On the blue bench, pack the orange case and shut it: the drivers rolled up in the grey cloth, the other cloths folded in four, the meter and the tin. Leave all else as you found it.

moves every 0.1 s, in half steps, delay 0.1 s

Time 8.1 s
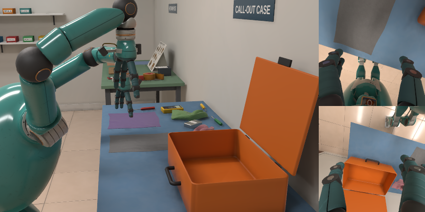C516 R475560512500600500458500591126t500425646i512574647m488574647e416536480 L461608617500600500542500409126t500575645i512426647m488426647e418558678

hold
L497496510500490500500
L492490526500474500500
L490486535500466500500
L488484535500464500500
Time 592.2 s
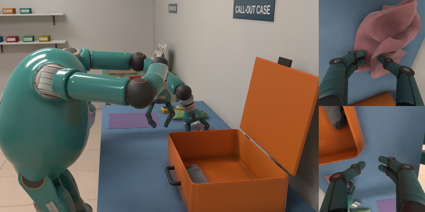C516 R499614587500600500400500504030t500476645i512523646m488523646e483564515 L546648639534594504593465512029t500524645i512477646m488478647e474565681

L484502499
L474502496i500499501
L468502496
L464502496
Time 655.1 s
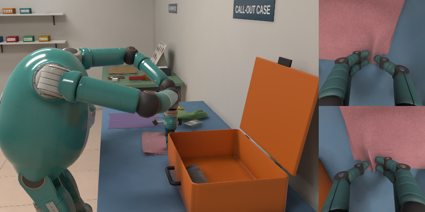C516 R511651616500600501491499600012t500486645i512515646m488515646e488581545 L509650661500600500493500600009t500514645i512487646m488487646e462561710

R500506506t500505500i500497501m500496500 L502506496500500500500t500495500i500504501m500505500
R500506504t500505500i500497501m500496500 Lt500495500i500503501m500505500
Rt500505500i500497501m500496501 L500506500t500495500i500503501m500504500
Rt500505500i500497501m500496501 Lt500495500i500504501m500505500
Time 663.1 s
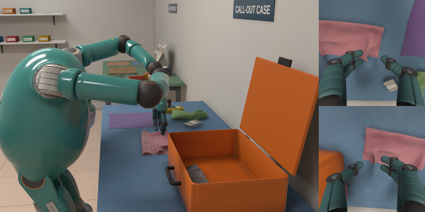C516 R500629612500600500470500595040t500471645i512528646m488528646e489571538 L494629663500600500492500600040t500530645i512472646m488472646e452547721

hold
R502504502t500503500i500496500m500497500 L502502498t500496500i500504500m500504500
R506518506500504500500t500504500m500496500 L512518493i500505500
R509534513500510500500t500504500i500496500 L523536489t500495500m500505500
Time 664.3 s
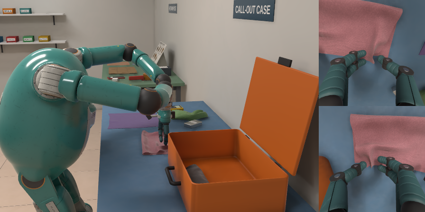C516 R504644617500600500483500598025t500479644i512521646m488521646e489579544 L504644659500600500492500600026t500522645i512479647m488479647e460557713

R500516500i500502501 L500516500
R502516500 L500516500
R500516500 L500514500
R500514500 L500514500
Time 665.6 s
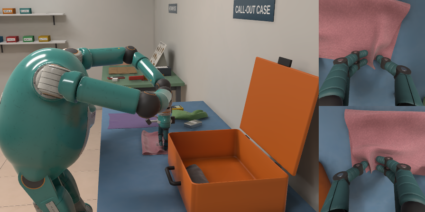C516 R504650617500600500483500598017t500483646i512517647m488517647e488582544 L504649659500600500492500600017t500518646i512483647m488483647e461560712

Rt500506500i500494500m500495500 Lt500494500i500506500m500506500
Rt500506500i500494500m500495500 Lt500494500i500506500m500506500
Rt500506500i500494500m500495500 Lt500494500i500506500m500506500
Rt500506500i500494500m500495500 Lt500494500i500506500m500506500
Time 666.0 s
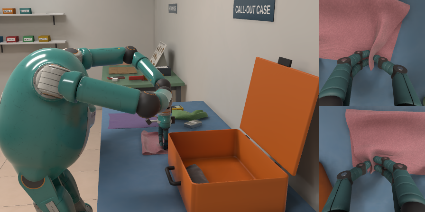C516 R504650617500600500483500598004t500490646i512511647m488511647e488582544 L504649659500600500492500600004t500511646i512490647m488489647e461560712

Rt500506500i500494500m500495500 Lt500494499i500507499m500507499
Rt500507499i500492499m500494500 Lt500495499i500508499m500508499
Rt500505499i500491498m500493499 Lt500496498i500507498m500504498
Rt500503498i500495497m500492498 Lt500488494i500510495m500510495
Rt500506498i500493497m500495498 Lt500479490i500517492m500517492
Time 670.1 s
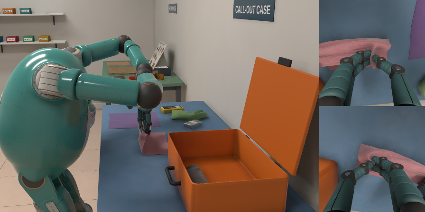C516 R482630614501600500456501590000t500495646i512508648m488508648e489572540 L482630656501600500512500599000t500509647i512492648m488492648e453547720

R472498496500490502500 L472496496500508502500e496490502
R472498496500490500500 L472498496500506502500
R472504496500490500500 L474504496502504500500
R474514496500492500500 L472516498502504500500m500520490
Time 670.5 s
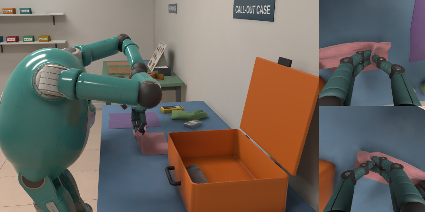C516 R476629614500600500449500586000t500495646i512508648m488508648e489572540 L476629655500600500517500598000t500509647i512492648m488492648e452545721

R474516496500494500500 L474518498500504500500
R474516496498494502500 L476516499
R474518494498494500500 L474516496500502500500
R478516495500494500500 L476516497500504500500
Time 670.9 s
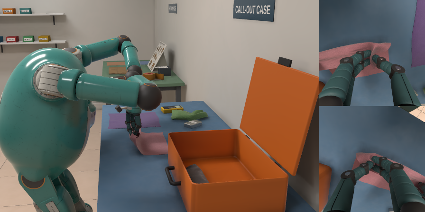C516 R470632613500600500444500583000t500495646i512507648m488508648e489574540 L470632654501600500520500598000t500509647i512492648m488492648e452547722

R496504498500500500500 L496506500500500500500
R516494501500504500500 L516494503
R526490504500506500500 L524490503500496502500
R526490504500508500500 L526490504500496500500
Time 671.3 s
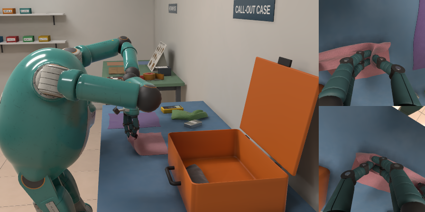C516 R469633613501600500444501583000t500495646i512507648m488508648e489575540 L469634654501600500520500598000t500509647i512492648m488492648e452548722

R524490503500508500500 L526490504500496500500
R526490502500506500500 L526490506500496500500
R526490502500506500500 L526490504500496500500
R526492504500508500500 L526492504502494500500e507490490
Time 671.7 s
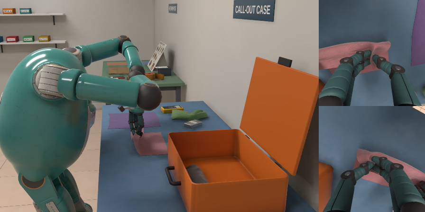C516 R475631613500600500448500585000t500495646i512507648m488508647e489573540 L474632655500600500517500599000t500509647i512492648m488492648e452547721

R528498504500510500500 L528498506502492500500
R532506504500512500500 L532506506500492500500
R534510504500512500500 L534510504500492500500
R534510504500514500500 L534510504500492500500
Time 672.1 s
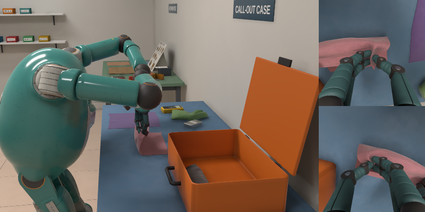C516 R481631614500600500455500589000t500495646i512507648m488508647e489573540 L481631655500600500511500599000t500509647i512492648m488492648e453547720

R532510504500514500500 L534510506500490500500
R532510504500514500500 L534510506500490500500
R534510504500514498500 L532510506500492498500
R534510504500512498500 L532510506500492498500
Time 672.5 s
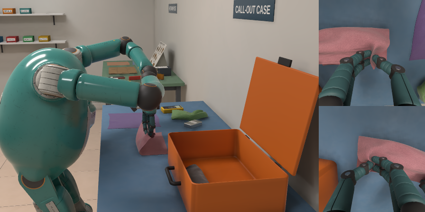C516 R488633615499600500464500593000t500495646i512507648m488508647e489574540 L488633656500600500504500600000t500509647i512492648m488492648e455549718

R530514502500512500500 L530514504500492500500
R526518502500512500500 L528520504500494500500
R524520503500510500500 L526522506502494500500
R524522503500510500500 L524520505502492500500
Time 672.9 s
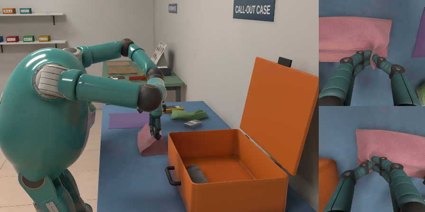C516 R495636616500600500473500596000t500496646i512507648m488508647e489575541 L495637657500600500499500600000t500509647i512492648m488492648e457552716

R524522501500510498500 L524520505500494498500
R522520501500510498500 L522520505500494498500
R514512501 L514512505
R504504498500502500500
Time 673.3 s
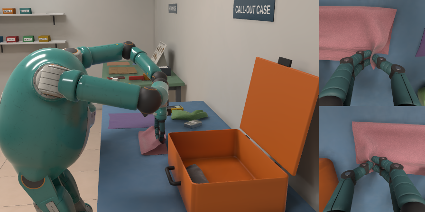C516 R500641617500600500481500598000t500496646i512507648m488508648e489577543 L500641658500600500494500600000t500509647i512492648m488492648e459555715

R500500498 L500500500
hold
hold
hold
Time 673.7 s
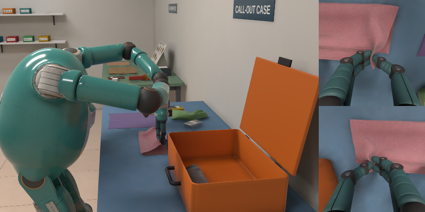C516 R501641617500600500482500598000t500496646i512507648m488508648e489578543 L501642658500600500494500600000t500509647i512492648m488492648e459555714

R488494497500496500500 L486494499500504500500
R474488496500490500500 L474486498500508500500
R470484494498488500500 L468482496500508500500e491480510
R470486494498488500500 L468484496500508500500
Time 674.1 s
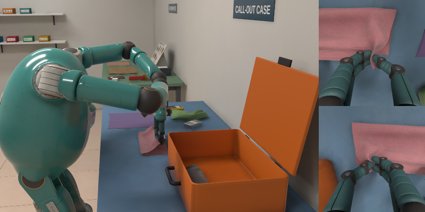C516 R498640617500600500478500598000t500496646i512507648m488508647e489577542 L498640658500600500497500600000t500509647i512492648m488492648e458554715

R470488496500488500500 L468486496500510502500
R470486496500488500500 L470484496500510502500
R470486496500486500500 L470484496502510500500
R472486496500486500500 L468486496502508500500
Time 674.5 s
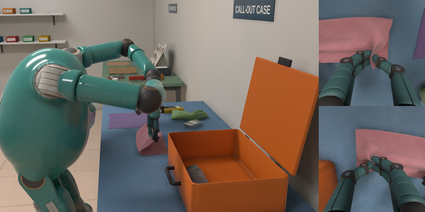C516 R492637616500600500469500595000t500496646i512507648m488508647e489576541 L491637657500600500504500600000t500509647i512492648m488492648e457551717

R474488494500488500500 L470488496500508500500
R474490494500490502500 L472490496500508500500
R474492496498490502500e500488500 L472492494500508500500
R474492496498488500500 L472492494500506500500
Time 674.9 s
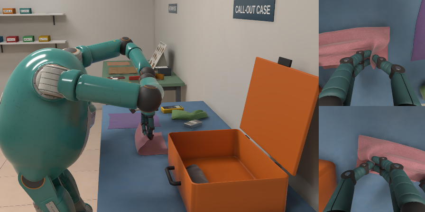C516 R486634615500600500460500592000t500496646i512507648m488508647e489575540 L485634656500600500510500600000t500509647i512492648m488492648e455549719

R474492498500488500500 L472492496500506502500
R474494496500488500500 L472492496500506502500
R476492497500488500500 L472490496500506500500
R476492497500490500500 L472492496500508500500
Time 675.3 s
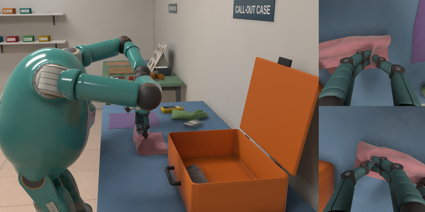C516 R480633614501600500452500588000t500496646i512507648m488507647e489573540 L479633655500600500515500599000t500509646i512492648m488492648e453548720

R472500496500492502500 L472500496
R470508496500492502500 L470508496500504500500
R470512494498494500500 L470512496
R472512496498494500500 L470512496500504500500e502500498
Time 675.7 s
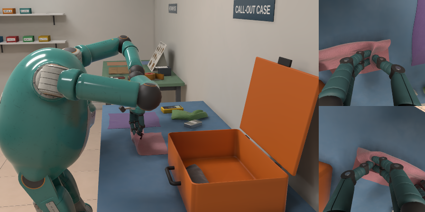C516 R474633614500600500446500584000t500496646i512507648m488507647e489574540 L472632654500600500519500598000t500509646i512492648m488492648e452548721

R470510496500494500500 L470512496
R474510494500494500500 L474510496
R496502498500500500500 L496502500
R520496503500506500500 L518496503502496502500
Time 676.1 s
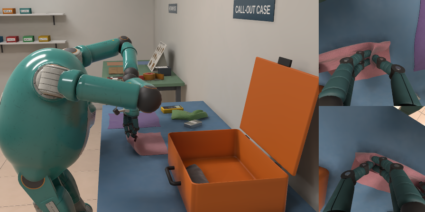C516 R468635613501600500443501582000t500496646i512507648m488507647e489576541 L466635653501600500521500598000t500509646i512492648m488492648e452548721

R532492504500510500500 L530494506500494502500
R534492504500510500500 L532494504500494500500
R532492504500508500500 L530492504500494500500
R530494504500508500500 L530494504500494500500
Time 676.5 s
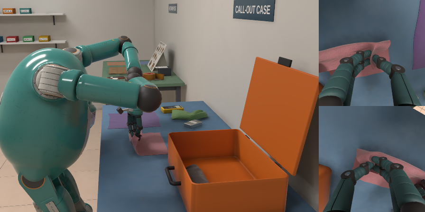C516 R473634613500600500448501585000t500496646i512507648m488507647e489575540 L471634654500600500517500599000t500509646i512492648m488492648e453548721

R528504504500510500500 L528504506500494500500
R526516504500512500500 L524514505500494500500
R524520503500512500500 L524520503500494500500
R524520501500510500500 L524520503500494498500
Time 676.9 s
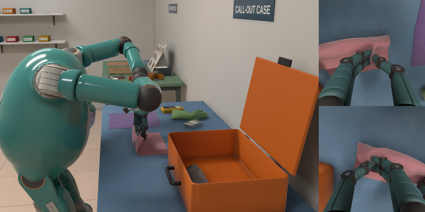C516 R480635614500600500454500589000t500496646i512507648m488507647e489575540 L477634655499600500512500599000t500509646i512492648m488492648e453549720

R524520501500510500500 L524520503500494498500
R524520503500510500500 L524520503500494500500
R524520503500512498500 L524520505500494500500
R524520501500512498500 L524518505500494500500e509506490
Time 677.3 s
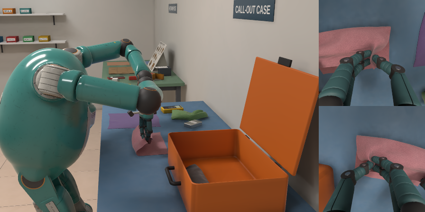C516 R485639615500600499462500592000t500496646i512507648m488507647e489577540 L483639655500600500508500600000t500509646i512492648m488492648e455552719

R524520501500510500500 L524518503502494500500
R524520503500510500500 L524520503502492500500
R524520503500512500500 L524520505500492500500
R524520503500512500500 L524520505500494500500
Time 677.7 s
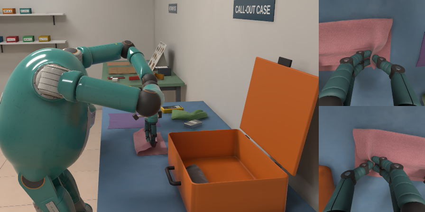C516 R490643616500600499470501595000t500496646i512507648m488507647e488580541 L488643656499600500503500600000t500509646i512492648m488492648e457554717

R524520501500510500500 L524520503500494498500
R524518501500510498500 L524518503500494498500
R520512501500508498500 L520512503500494500500
R516506501500506500500 L516506503500496500500
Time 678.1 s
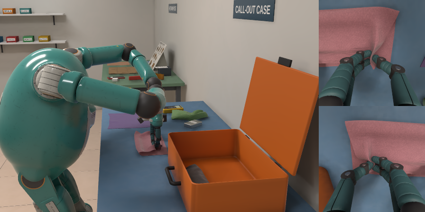C516 R495648616500600499478501597000t500496646i512507648m488507647e488582542 L493648657500600500498500600000t500509646i512492648m488492648e459557715

R514504501500504500500 L514502503
R512502501500504500500 L514502503500496500500
R512502501500506500500 L514502503
R514502501 L512502503
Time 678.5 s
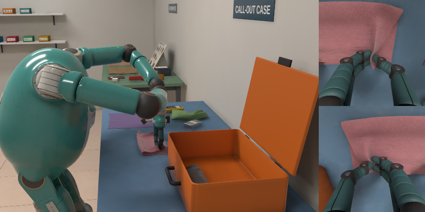C516 R499649617500600499481501598000t500496646i512507648m488507647e488582543 L496648657500600500495500600000t500509646i512492648m488492648e460558714

L508502502500498500500
hold
hold
R502500500500502500500
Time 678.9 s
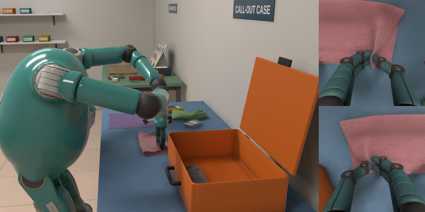C516 R500649617500600499483500599000t500496646i512507648m488507647e488582544 L498649658499600500494500600000t500509646i512492648m488492648e460559714

hold
hold
hold
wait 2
R502504498506500500500 L502504502496500498500
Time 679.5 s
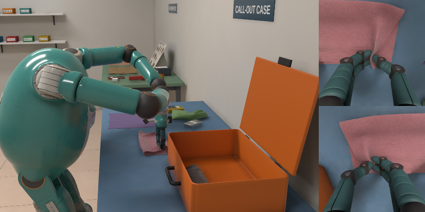C516 R501649617500600500484500599000t500496646i512507648m488507647e488582544 L498649658500600500494500600000t500509646i512492648m488492648e460559714

R506506498512500501500 L504506504492500496500
L502504504494500498500
L502504502
hold
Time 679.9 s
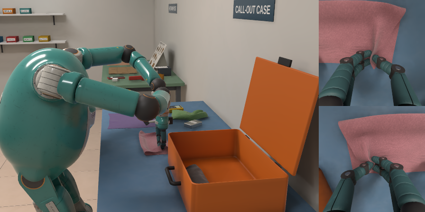C516 R501650617499600505484495599000t500496646i512507648m488507647e487583541 L499649658501600496494504600000t500509646i512492648m488492648e458559716

hold
hold
L500502500
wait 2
R502502500 L500500502
hold
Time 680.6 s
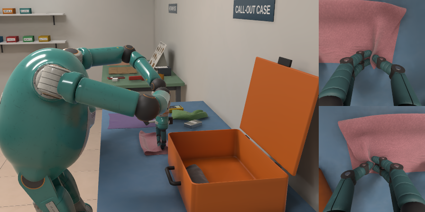C516 R501650617499600505484495599000t500496646i512507648m488507647e487583541 L499649658501600496494505600000t500509646i512492648m488492648e458559716

R500500500 L500502500
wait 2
Rt500522487 Li500520490
Rt500514491i500487493m500488494 L500502502t500484491i500513493m500513493
R500500498502500500500t500495497i500504497m500504498 L500502504t500502497i500496497m500496497
R500500494t500480499i500517498m500517499 L500502506t500516499i500484499m500484499
R502500492t500477500i500520499m500519500 L500500506t500519499i500481499m500482499
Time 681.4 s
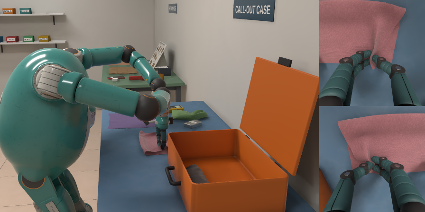C516 R501650617499600505484494599000t500494645i512508647m488508647e487584540 L499649658501600496494504600001t500509646i512492647m488491647e458559716

R502500494m500517501 L500498506t500517501
R500500494t500492500i500508500m500508500 L500500506t500508500i500492500m500493500
R500500494t500498500i500502500m500502500 L500500506t500502500i500498500
R500500494 L500500506
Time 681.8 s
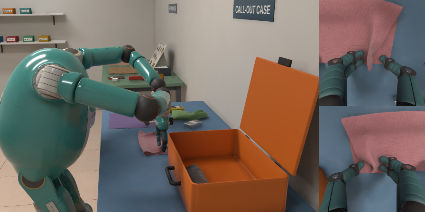C516 R502650615499600506484494599037t500473645i512526646m488526647e487583539 L498649660501600496494504600036t500527645i512474646m488474646e458559717

R500502494 L500500506
R500502494 L500502508
R500502492 L500502508
R500502492 L498502506
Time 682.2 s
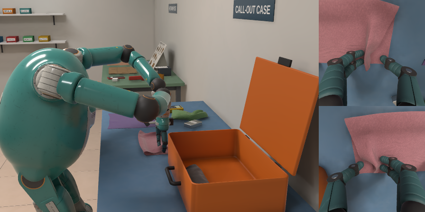C516 R502650614499600506484494599037t500472645i512526646m488526647e487583538 L498649661501600496494504600036t500528645i512474646m488474646e457559718

R500502494 L498502506
R500500494 L500502506
R500500496
R500502500 L500502502
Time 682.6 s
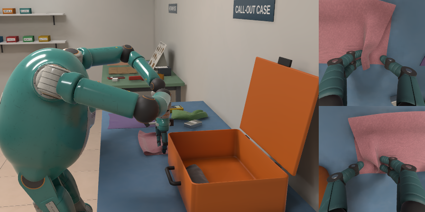C516 R502650613499600506484494599037t500472645i512526646m488526647e487584536 L498650663501600496494504600036t500528645i512474646m488474646e456559719

hold
hold
Rt500503500i500498500m500497500
Rt500507499i500495500m500494499
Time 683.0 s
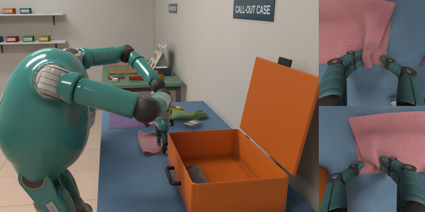C516 R502650612499600506484494599037t500473645i512526646m488526647e487584536 L498650663501600496494504600036t500527645i512474646m488474646e456559719

Rt500508498i500494499m500493498
R500494500498500500500t500505499m500495499 L500494500
R500486498496498500500t500495501i500503501m500504501 L500488500502500502500
R500484498494498498500i500505501 L500484500504500502500
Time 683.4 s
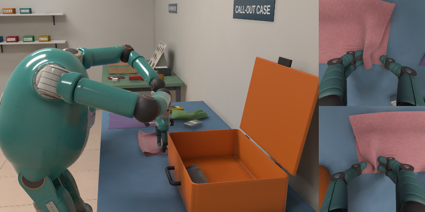C516 R502649612500600505484495599024t500480644i512521645m488520645e487583536 L498649663501600496494504600036t500527645i512474646m488474646e456559719

R500488498 L500488500
R500494500498498500500
L500498500
Rm500501500
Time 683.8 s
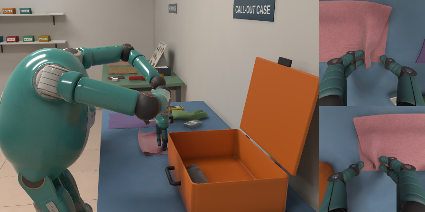C516 R502647612500600502482498598035t500473645i512526647m488525647e487581537 L498647663500600497494503600036t500527645i512474646m488474646e456558718

R500498500t500495500i500505500m500506500 L500498500
R500488500498498500500 L500490502502500500500
R500476500498496500500 L498478504
R498472500498494500500t500498500 L498472504502500500500
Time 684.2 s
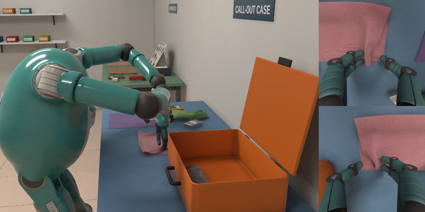C516 R502645612500600501481499598044t500469645i512530647m488530647e488581538 L498646663500600498494502600036t500527645i512474646m488474646e456557718

R498474500498492500500 L498474504504502500500
R496478502498480502500 L496478506502510500500
R494484504498468502500 L493480510500516500500
R492486504500464500500 L491480513500520500500
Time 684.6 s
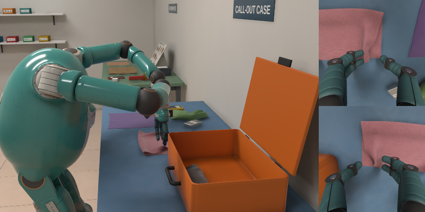C516 R501640612500600500470500595046t500468645i512531647m488531647e488577538 L497640664500600500499500600036t500527645i512474646m488474646e455554720

R492484504500464500500 L489480513500520500500
R492482504500466500500 L489480513500520500500
R492484504500466500500 L489482513500520500500
R492484502500464500500 L491482515502520500500
